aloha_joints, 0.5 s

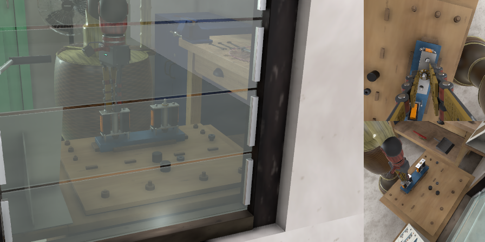R joints 15 -1 45 101 -1 34 -115, 472 -119 150, 1 -1 -100, -98 -20 -1, 19. Torso joints 257. Base. Camera 1772 -566 596, -83 43 -34, 45 89 2
[0.259, -0.024, 0.790, 1.769, -0.017, 0.589, -2.015, 0.15, 0.257, 0.000, 0.000, 0.000]

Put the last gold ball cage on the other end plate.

[0.260, -0.023, 0.790, 1.768, -0.017, 0.588, -2.016, 0.23, 0.257, 0.000, 0.000, 0.000]
